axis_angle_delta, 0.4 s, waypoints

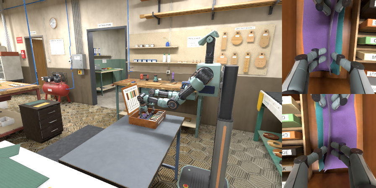R 595 -52 853, 2 30 -95, 100 -1 1, 9, tips 0 -13 143, 12 13 145, -12 13 145. L 601 68 853, 1 -27 -96, -100 0 -1, 12, tips 0 15 144, 12 -15 146, -12 -15 146. Base. Camera 14 1407 1458, 41 -88 -24, -91 -42 0

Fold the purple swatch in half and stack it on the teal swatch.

right position: 0.2 0.1 -0.8; rotation: 0.95 -0.31 -0.08 0.2; gripper: 1.2; thumb: 0.0 -0.4 0.3; index: 0.0 0.3 0.2; middle: 0.0 0.2 0.2
left position: 0.0 -0.1 -0.9; gripper: 1.5; thumb: 0.0 0.2 0.1; index: 0.0 -0.1 0.1; middle: 0.0 -0.1 0.1
base: 0.0 0.0 0.0
